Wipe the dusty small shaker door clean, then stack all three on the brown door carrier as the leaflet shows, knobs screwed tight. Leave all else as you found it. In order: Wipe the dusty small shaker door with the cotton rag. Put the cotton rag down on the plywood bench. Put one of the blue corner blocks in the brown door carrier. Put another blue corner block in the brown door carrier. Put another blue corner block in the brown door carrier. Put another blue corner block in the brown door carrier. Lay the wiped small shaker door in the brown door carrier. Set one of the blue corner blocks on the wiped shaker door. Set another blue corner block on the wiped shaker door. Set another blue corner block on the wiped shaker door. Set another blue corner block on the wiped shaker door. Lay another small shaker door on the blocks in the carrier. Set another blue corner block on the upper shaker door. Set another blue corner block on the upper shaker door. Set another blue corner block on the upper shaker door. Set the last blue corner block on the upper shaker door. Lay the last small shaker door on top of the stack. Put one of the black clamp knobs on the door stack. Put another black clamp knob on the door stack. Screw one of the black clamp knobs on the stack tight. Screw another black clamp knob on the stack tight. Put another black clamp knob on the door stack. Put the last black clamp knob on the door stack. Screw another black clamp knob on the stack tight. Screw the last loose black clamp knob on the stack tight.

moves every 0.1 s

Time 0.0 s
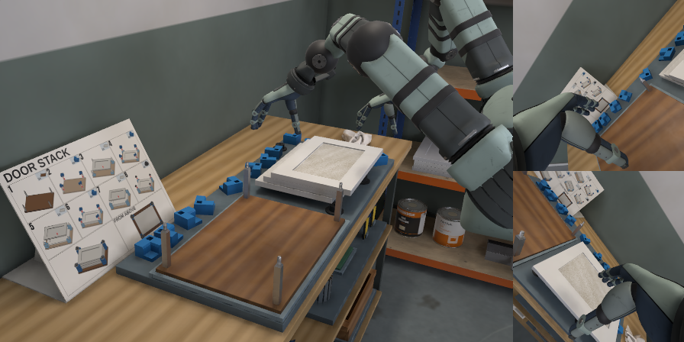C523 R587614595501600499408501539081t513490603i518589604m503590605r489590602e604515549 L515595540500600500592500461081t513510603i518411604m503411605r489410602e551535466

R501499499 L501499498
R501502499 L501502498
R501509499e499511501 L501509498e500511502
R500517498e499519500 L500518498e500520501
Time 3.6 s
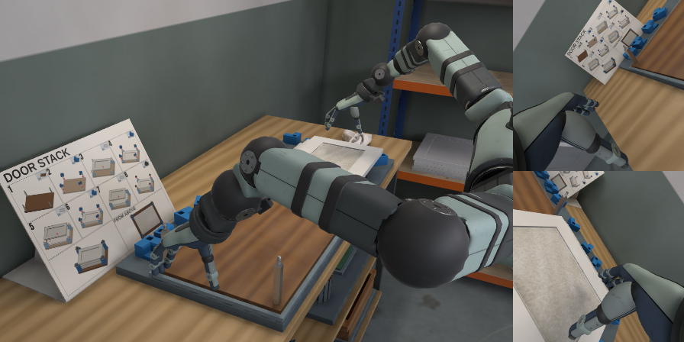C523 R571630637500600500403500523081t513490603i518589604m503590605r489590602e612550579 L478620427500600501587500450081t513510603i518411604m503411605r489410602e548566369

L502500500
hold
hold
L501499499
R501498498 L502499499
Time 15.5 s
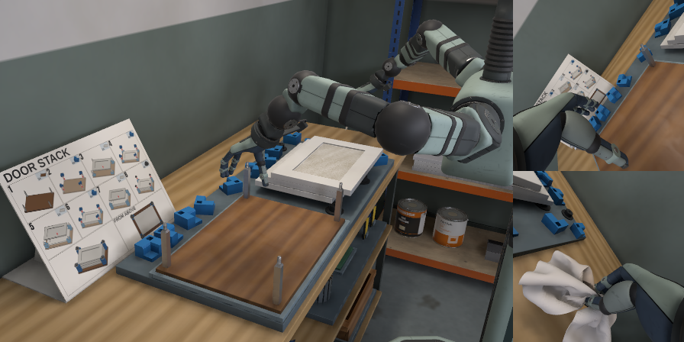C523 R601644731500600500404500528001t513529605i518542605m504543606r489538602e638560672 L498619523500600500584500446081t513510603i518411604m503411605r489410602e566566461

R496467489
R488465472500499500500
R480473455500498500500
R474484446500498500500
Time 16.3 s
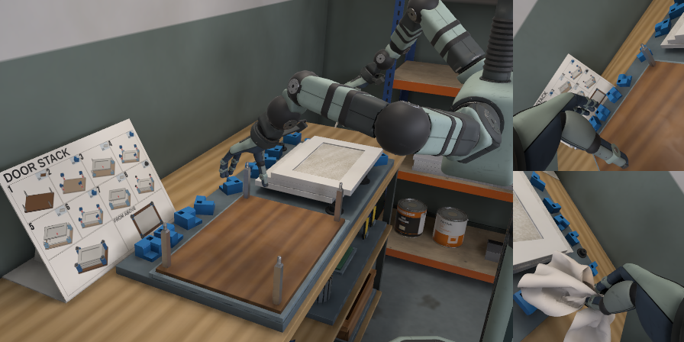C523 R583630692500600500403500524001t513529605i518542605m504543606r489538602e621537645 L498620523500600500584500446081t513510603i518411604m503411605r489410602e566566461

R473499442
R473499443499498500500
R473500444
R473500444e490494457
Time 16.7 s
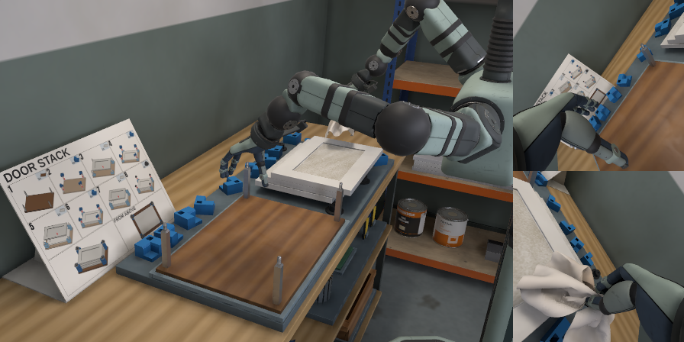C523 R571630667500600500402500522001t513529605i518542605m504543606r489538602e614533625 L498620523500600500584500446081t513510603i518411604m503411605r489410602e566566461

R473500444500499500500e502489465
R473500444500498501500e510486476
R475499447500498501500e512488485
R480499457e509492492
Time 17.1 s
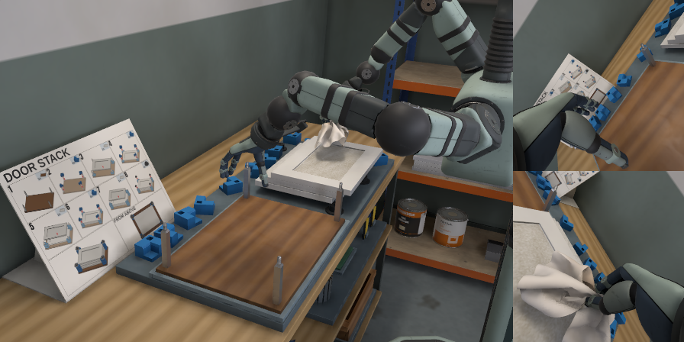C523 R561630643500600500402500519001t513529605i518542605m504543606r489538602e617527613 L498620522500600500584500446081t513510603i518411604m503411605r489410602e566566461

R485499468500499500500e506495498
R492499483e504497504
R498499495e503499506
hold
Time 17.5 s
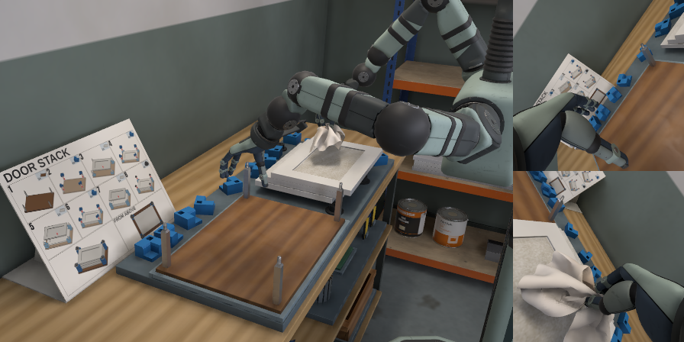C523 R557630636500600500402500519001t513529605i518542605m504543606r489538602e620526613 L498620523500600500584500446081t513510603i518411604m503411605r489410602e566566461

hold
hold
hold
hold
hold
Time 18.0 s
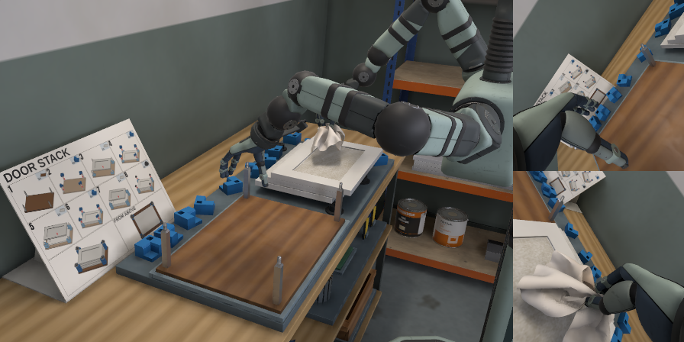C523 R558630636500600500402500519001t513529605i518542605m504543606r489538602e620526614 L498620523500600500584500446081t513510603i518411604m503411605r489410602e566566461

R502500501
R502500502
hold
hold
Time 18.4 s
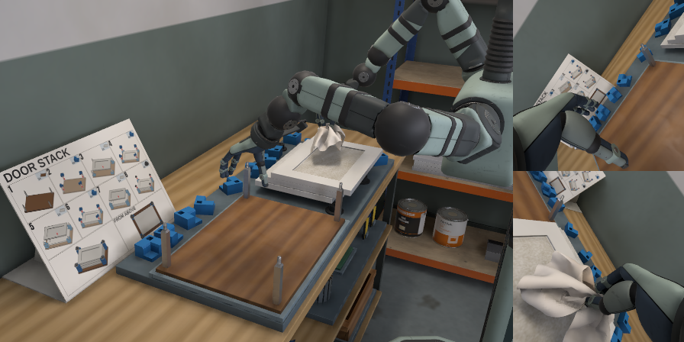C523 R558630637500600500402500519001t513529605i518542605m504543606r489538602e620526614 L498620523500600500584500446081t513510603i518411604m503411605r489410602e566566461

hold
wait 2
R503510498
R504522497
R503530498e482516512
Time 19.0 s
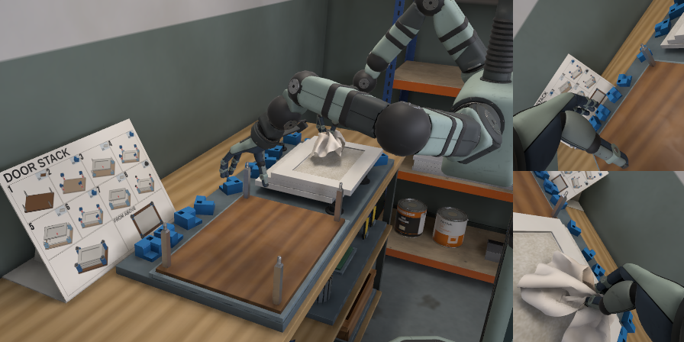C523 R559636636500600500402500519001t513529605i518542605m504543606r489538602e617528615 L498620522500600500584500446081t513510603i518411604m503411605r489410602e566566461

R501532500e483518521
R501528501e486518520
R502521500
R502510500
